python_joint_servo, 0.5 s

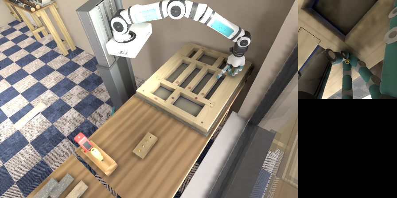R joints -7 69 51 0 60 36, 771 83 67, 0 0 -100, 87 -50 0, 1, tips 0 -9 146, 105 -34 136, 6 7 147, -6 7 147, -105 -34 136. Torso joints 732. Base. Camera 664 -886 900, -32 55 -77, 92 37 -11
arm.servo_j([-0.115, 1.202, 0.895, 0.002, 1.041, 0.633])
arm.gripper.move(0.001)
arm.move_thumb(0.000, -0.009, 0.146)
arm.move_index(0.105, -0.034, 0.136)
arm.move_middle(0.006, 0.007, 0.147)
arm.move_ring(-0.006, 0.007, 0.147)
arm.move_little(-0.105, -0.034, 0.136)
torso.move(0.732)
base.move(0.000, 0.000, 0.000)

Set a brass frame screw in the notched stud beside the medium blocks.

arm.gripper.move(0.006)
arm.move_thumb(0.000, -0.012, 0.147)
arm.move_index(0.102, -0.033, 0.138)
arm.move_middle(0.007, 0.008, 0.147)
arm.move_ring(-0.007, 0.008, 0.148)
arm.move_little(-0.102, -0.033, 0.138)
